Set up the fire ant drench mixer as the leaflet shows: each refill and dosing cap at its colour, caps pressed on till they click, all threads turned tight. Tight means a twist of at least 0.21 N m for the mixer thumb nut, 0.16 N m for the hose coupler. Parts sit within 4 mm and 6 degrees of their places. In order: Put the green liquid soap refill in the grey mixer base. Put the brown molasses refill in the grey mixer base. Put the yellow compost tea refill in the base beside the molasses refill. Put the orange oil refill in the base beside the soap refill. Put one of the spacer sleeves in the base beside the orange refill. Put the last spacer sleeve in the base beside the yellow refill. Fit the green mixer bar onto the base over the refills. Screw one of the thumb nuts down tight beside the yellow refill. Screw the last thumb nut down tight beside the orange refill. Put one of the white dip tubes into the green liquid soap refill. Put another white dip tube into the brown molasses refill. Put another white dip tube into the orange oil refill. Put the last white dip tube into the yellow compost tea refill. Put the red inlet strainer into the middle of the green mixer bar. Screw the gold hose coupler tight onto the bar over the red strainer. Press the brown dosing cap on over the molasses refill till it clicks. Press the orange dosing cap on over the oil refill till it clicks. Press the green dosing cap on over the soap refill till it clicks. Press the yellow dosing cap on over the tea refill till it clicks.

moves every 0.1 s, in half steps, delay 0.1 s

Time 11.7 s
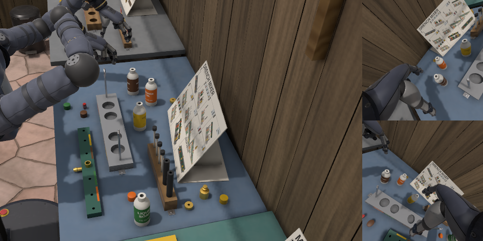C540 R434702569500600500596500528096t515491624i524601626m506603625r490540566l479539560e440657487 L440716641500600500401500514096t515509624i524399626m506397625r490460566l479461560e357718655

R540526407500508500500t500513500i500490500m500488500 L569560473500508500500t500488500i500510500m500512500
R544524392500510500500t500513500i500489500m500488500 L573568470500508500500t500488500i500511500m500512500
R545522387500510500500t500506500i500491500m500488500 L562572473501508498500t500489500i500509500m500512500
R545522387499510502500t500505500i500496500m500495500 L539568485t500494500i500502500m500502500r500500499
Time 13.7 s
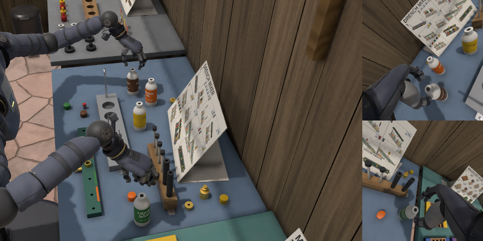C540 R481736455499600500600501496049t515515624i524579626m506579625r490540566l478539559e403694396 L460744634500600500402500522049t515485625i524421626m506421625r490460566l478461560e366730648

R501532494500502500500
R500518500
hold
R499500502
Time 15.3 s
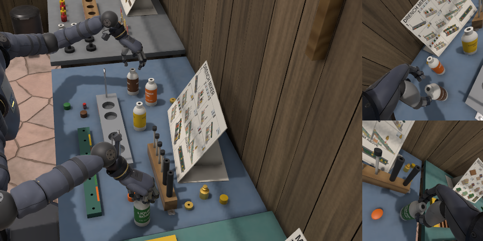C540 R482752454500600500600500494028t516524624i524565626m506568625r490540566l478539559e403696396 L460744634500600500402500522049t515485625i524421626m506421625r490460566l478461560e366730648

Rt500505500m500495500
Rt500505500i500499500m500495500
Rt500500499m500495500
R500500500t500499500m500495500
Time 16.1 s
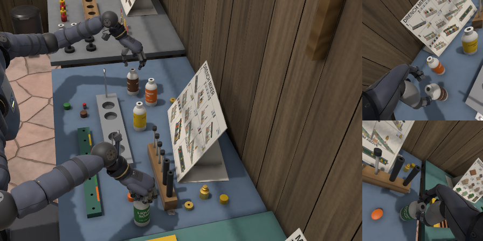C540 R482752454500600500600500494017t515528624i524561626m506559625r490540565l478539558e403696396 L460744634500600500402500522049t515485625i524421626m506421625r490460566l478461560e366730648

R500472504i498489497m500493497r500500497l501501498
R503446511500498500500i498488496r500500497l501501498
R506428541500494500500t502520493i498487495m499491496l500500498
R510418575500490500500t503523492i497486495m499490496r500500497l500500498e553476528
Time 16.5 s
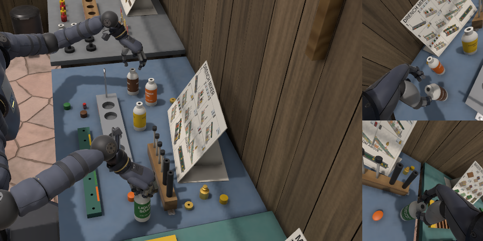C540 R483745456500600500600500495016t515529625i525561626m506560625r490540561l479540555e403696396 L460744633500600500402500522049t515485625i524421626m506421625r490460566l478461560e366730648

R508426602500486500500t503524492i497486495l500500498e567466539
R504442616500484500500r500501497l500501498e575466550
R497458621500482500500l500501498e576470560
R491466622500482500500e571468564
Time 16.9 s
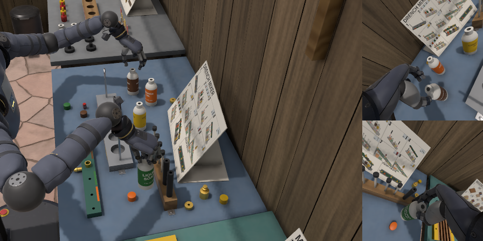C540 R484730479500600500600500507016t514529625i524561626m506559625r490541558l478541552e417689405 L460744634500600500402500522049t515485625i524421626m506421625r490460566l478461560e365730648

R486472624500482500500r500501499l500501499
R478478626500480500500
R472482627501480498500
R469486625501480498500t504523492r500501499
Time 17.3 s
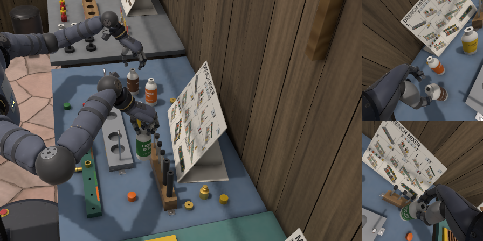C540 R480725507500600499598500521016t514529625i524561626m506559625r490542557l478542551e433683421 L460744634500600500402500522049t515485625i524421626m506421625r490460566l478461560e366730648

R464492622502480501500e546476592
R457496621502480501500e539478592
R452498618501482498500e534484594
R446502617500482500500e528488599
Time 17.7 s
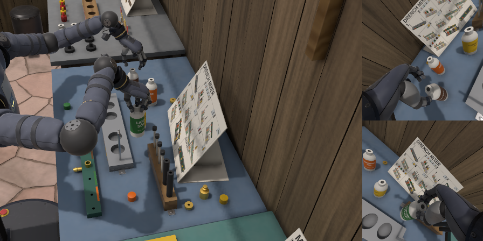C540 R471724534500600500593500536016t515529624i524561626m506559625r490542556l478542551e443678441 L460744634500600500402500522049t515485625i524421626m506421625r490460566l478461560e365730648

R443506615500480500500e522492598
R437512612503480499500e514496599
R433518607503482499500
R430524600500482500500
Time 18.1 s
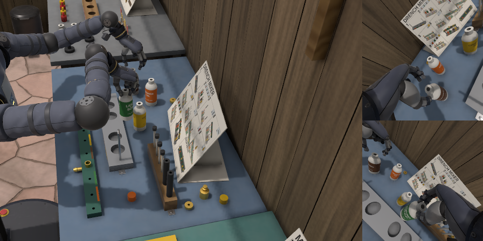C540 R458726560500600500587500549016t515529624i524561626m506559625r490542556l478542551e448676464 L460744634500600500402500522049t515485625i524421626m506421625r490460566l478461560e366730648

R431532587500484500500
R437538572502486501500
R455542550502490501500
R472542528501494498500
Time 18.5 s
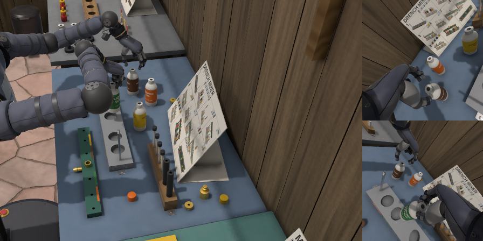C540 R444734578500600500581500559016t515529624i524561626m506559625r490542556l478542551e448679484 L460744634500600500402500522049t515485625i524421626m506421625r490460566l478461560e366730648

R487536511
R495526501
R498514499
R498506499
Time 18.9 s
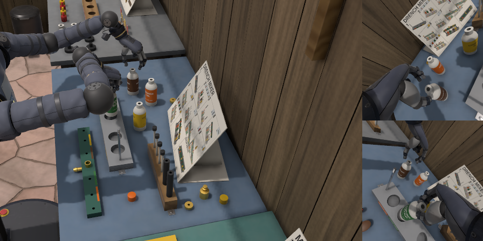C540 R441741581500600500580500560016t515529624i524561626m506559625r490542556l478542551e448683489 L460744634500600500402500522049t515485625i524421626m506421625r490460566l478461560e366730648

R499502502
hold
hold
hold
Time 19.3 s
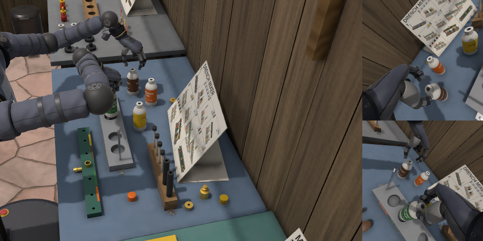C540 R441742581500600500580500560016t515529624i524561626m506559625r490542556l478542551e448683489 L460744634500600500402500522049t515485625i524421626m506421625r490460566l478461560e366730648

R498500499
R497504498
R495508497
R497508498
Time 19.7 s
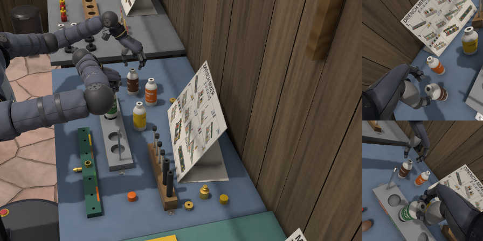C540 R441743581501600500580500560016t515529624i524561626m506559625r490542556l478542551e448684489 L460744634500600500402500522049t515485625i524421626m506421625r490460566l478461560e366730648

R498510499
R500510500
R500508500
R500508500
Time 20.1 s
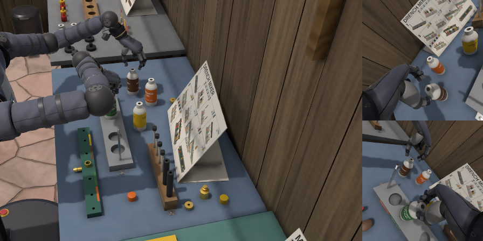C540 R440746581500600500580500560016t515529624i524561626m506559625r490542556l478542551e448685490 L460744634500600500402500522049t515485625i524421626m506421625r490460566l478461560e365730648

R500510500
R500510500
R498508499
R498508499
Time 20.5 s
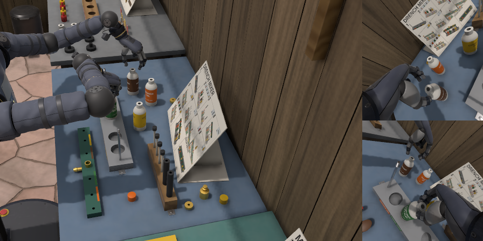C540 R440748581500600500580500560016t515529624i524561626m506559625r490542556l478542551e448686490 L460744634500600500402500522049t515485625i524421626m506421625r490460566l478461560e365730648

R498510499
hold
hold
Ri497485494r499501500
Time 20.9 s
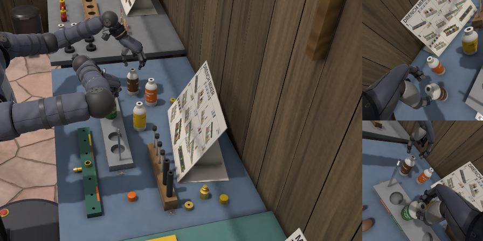C540 R440750581500600500580500560016t515529624i524561626m506559625r490543556l478542551e448687490 L460744634500600500402500522049t515485625i524421626m506421625r490460566l478461560e366730648

hold
R500500500 L500502500t500497500i500504500m500503500
L497518501t500495500i500505500m500505500
L497536501t500495500i500506500m500505500
L497536501t500495500i500506500m500505500
L497528501t500496500i500506500m500505500
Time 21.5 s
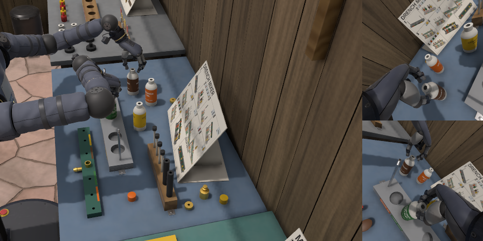C540 R440750581500600500580500560016t515529624i524561626m506559625r489543556l478542551e448687490 L459749634500600500402500522039t515481625i524427626m506426625r490460566l478461560e364732648

L497514501t500496500i500506500m500505500
R500500500 Lt500496500i500506500m500505500
L500500500t500495500i500506500m500505500
L501500498t500495500i500506500m500505500
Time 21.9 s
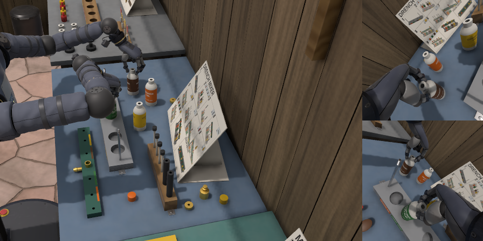C540 R440750581500600500580500560016t515529624i524561626m506559625r489543556l478542551e448687490 L459752634500600500402500522027t515476625i524434626m506432625r490460566l478461560e362733647

Lt500495500i500502500m500505500
L500500500t499495500m500505500
Lt499500500m500505500
Lm500503500
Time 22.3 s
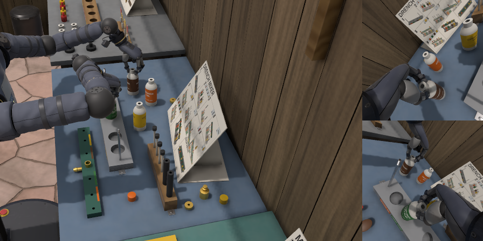C540 R440750581500600500580500560016t515529624i524561626m506559625r489543556l478542551e448687490 L459752634500600500402500522020t515472625i524436626m506438626r490460566l478461560e363733647

Lt501490497i499507498m500503498r500500499l501500499
Lt502481495i499510497m500506497r500500497l501500497
Lt501483495m500505497
Lt501482495i498510497m500507497r500500497l501500497
Rt503519494i498488496m500493497 Lr500500497l501500497
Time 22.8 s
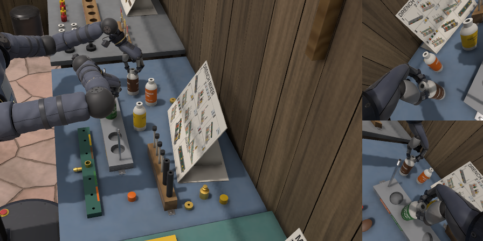C540 R440750581500600500580500560016t515529624i524561626m506559625r489543556l478542551e448687490 L459752634500600500402500522017t515471624i524437626m506439625r490460564l479461558e363733647

Rt501507498i499495499m500497499 Lt502483495r500500497
R501498498t500499500i500501500m500501500 L501496498m499507497r500500497l500500498
Rt500498500i500502500m500502500 L501474498t502482495r500500497l500500498
R500494500t500498500i500503500m500503500 L499446497t502481494i498511497m499508497l500500498
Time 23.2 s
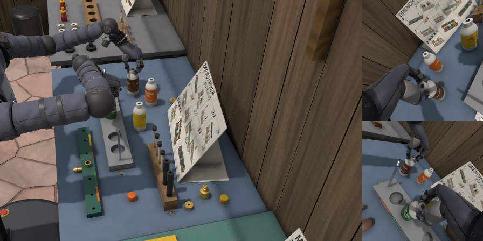C540 R440750580500600500580500560018t514528625i524562626m506560625r489543556l478542551e448687490 L459752634500600500402500522017t515470624i524437626m507439625r490460560l479461555e363733647

R498476499t500497500i500504500m500504500 L497414485t502479493i498512496m500509496r500499498l500499498
R500454496t501492500i500509500m500511500r500500503l500500502 L496390470t503477492i498514495m500510495
R508436475r500498506l501498505 L492384449r499499499l500499499
R519428447500502500500t500497500r500499504l500499503 L489394427r499499499l500499499
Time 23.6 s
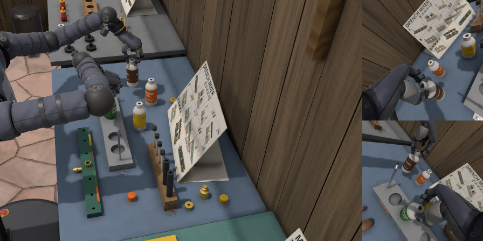C540 R440746581501600500580500560025t514525625i524566626m506563625r489543556l478542551e448684489 L459738632500600500402500522017t515470624i524437626m506439625r491460558l479460552e368727648

R532434417499504502500t500501500r500498505l501498505 L490410406
R541444397499506502500r500499504 L488424393
R546454385500506500500m501500500r501498503 L487444384r500499499l500499499
R545462383500504500500r500500502l500500502 L485462378e549464475
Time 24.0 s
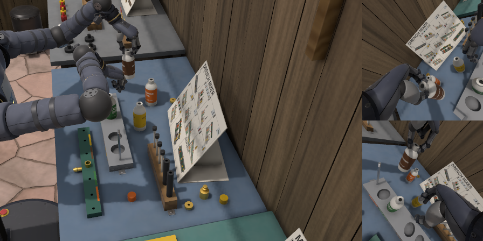C540 R447730564500600500582500558037t515521625i524572626m506572625r490541563l478539557e449677471 L456715612500600500402500522016t515470624i524438626m506440625r490459557l478459551e380719644

R544468384500504500500r500500502 L483478374e544460477
R544472384500506500500 L483492374e544462472
R545478383499506502500 L484512375e545484462
R546480381497506501500 L485528378e549502447
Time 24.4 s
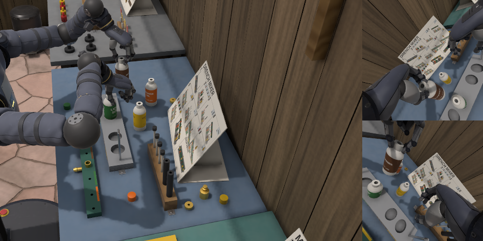C540 R458723538500600501584499555036t515521625i524573626m507572625r490540566l478539559e443677443 L453710584500600500402500522016t515470624i524438626m506440625r490458556l478458551e391711638

R547480379498506499500 L485546383
R547484379500506500500 L486564392
R546488381500506500500 L488578417
R548490382 L492584442
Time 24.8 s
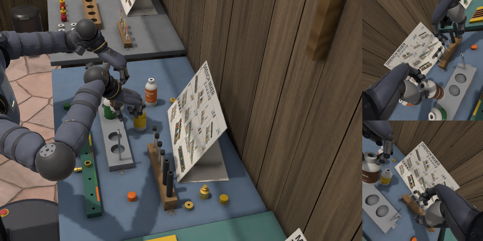C540 R468718511500600501586499551036t515521625i524573626m507572625r490540566l478539559e431681419 L450720558500600500402500522016t515470624i524438626m506440625r490458556l478458551e400715626

R546492385497504501500 L496576467
R542496392499506502500 L496564486
R536502405500506500500 L498546496
R531506423 L498530499
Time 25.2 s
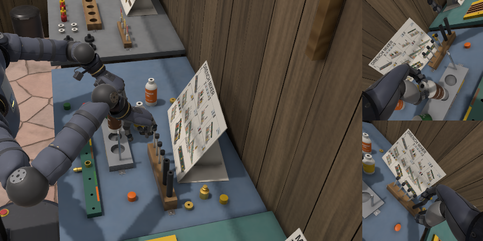C540 R478717485500600500588500548036t515521625i524573626m507572625r490540566l478539559e418687405 L449737549500600500402500522016t515470624i524438626m506440625r490458556l478458551e399725622

R521510448498502499500 L500516500
R512514468498502499500 L502508501
R506510485
L499500502
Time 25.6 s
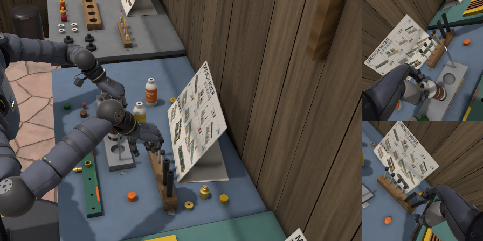C540 R484719472500600500589500546036t515521625i524573626m507572625r490540566l478539559e412690401 L449742549500600500403500522016t515470624i524438626m506440625r490458556l478458551e398727623

R500500500 L497498501
hold
hold
hold
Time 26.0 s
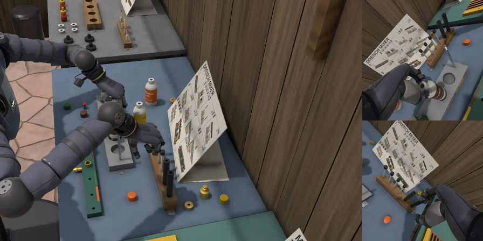C540 R484720472500600500589500546036t515521625i524573626m507572625r490540566l478539559e412690401 L449742549500600500403500522016t515470624i524438626m506440625r490458556l478458551e398728623

R499498502
R498498503
hold
hold
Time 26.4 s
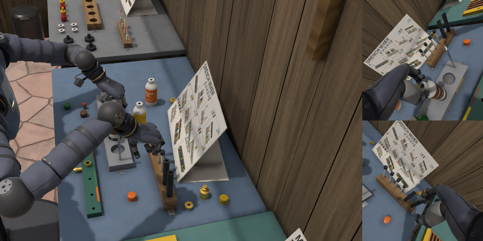C540 R484720472500600500589500546036t515521625i524573626m507572625r490540566l478539559e412690401 L449742549500600500403500522016t515470624i524438626m506440625r490458556l478458551e398728623

hold
L500500500
L498504499t504477491m499509496r500499500
L496508500
L497508501
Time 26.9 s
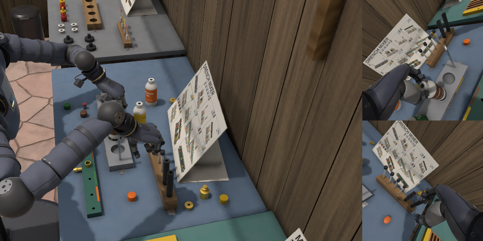C540 R484720472500600500589500546036t515521625i524573626m507572625r490540566l478539559e412690401 L449743549500600500403500522016t515470624i524438626m506440625r490458556l478458551e398728623

R498500499 L500508500
L500510500
L500510500
L500510500
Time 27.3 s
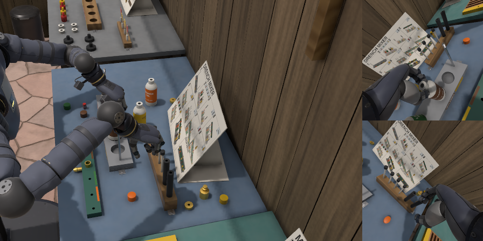C540 R484720472500600500589500546036t515521625i524573626m507572625r490540566l478539559e412690401 L449745549500600500403500522016t516469624i524437626m505440625r490457556l478458551e397729623

L500510500
L500508500t502478493i497515495
L500508500
L497510501
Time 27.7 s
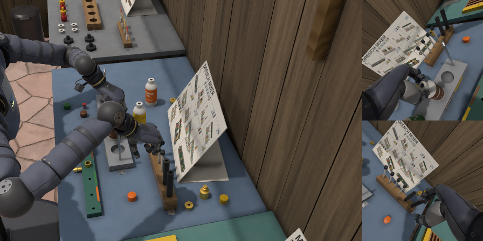C540 R484720472500600500589500546036t515521625i524573626m507572625r490540566l478539559e412690401 L449747548500600500403500522016t516469624i524437626m505440625r490457556l478458551e396731623

L497510501
hold
L500500500
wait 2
Rt500497500i500503500m500503500 Lt501483495i498511497m500506498
R500500504t500494500i500506500m500507500 L500498500t500494499i499504499m500502499
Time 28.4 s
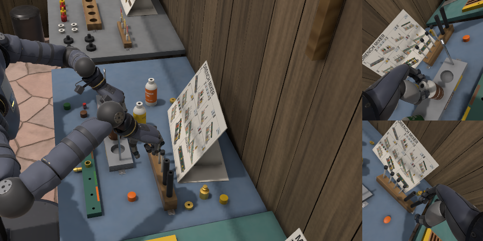C540 R484720472500600500589500546036t515521625i524573626m507572625r490540566l478539559e412690401 L449749549500600500403500522016t516470624i524437626m505440625r490457556l478458551e395732623

R498506524500498500500 L500496500t500501500i500499500m500499500
R495512548500496500500e521488515 L500494500t500502500i500498500m500498500
R491514580500492500500 L500476500t500503500i500497500m500497500
R488514604500490500500 L500454504t500503500i500496500m500496500
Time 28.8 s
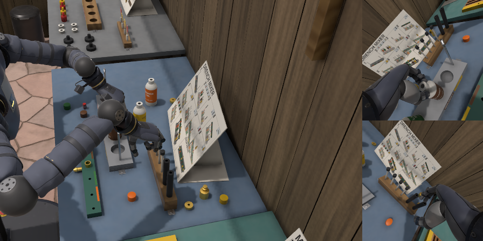C540 R483721477500600500588500547048t515516625i524578626m507579625r490540566l478539559e415689403 L449749548500600500403500522020t516472625i524435626m505438625r490457556l478458551e395731623

R487516618500488500500 L510442522t500511499i500489499m500486499r500501502l500502504
R486514619500488500500 L523438544t500512500i500487500m501484500r500502506l500501503e505456524
R485514621500488500500e565482575 L537446572i500490499m501488500r500501504l501502506
R485514621500488500500e562486580 L546458596t499504500r500501503
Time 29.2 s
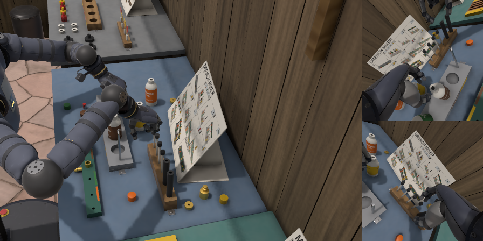C540 R481724499500600500584500554048t515515625i524578626m507579625r490540566l478539559e428686415 L450739552500600500403500522035t516479624i524428626m505429625r490458557l478459552e398724625

R487514622503488499500e556486586 L551472608i500499500r500500502l500500503
R486518624503488499500e552490593 L552484609l500500502
R485518621500488500500 L554492610r500500502l500500502
R486520619500488500500 L554498610r500500502
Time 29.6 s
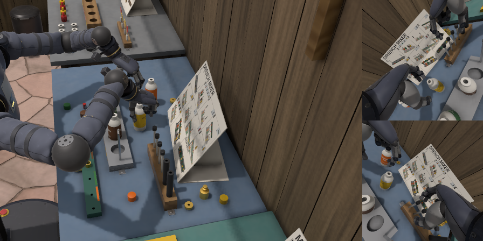C540 R477728529500600500578500562048t515515625i524578626m507579625r490540566l478539559e441683435 L462730576500600500403500522049t515485624i524421626m506421625r490459562l478460557e391719635

R487522618501488498500 L555508608r500500502
R487524615501488498500 L553514607r500500502
R487526606502490501500 L547524599l501501501
R489530591503492499500 L541532584
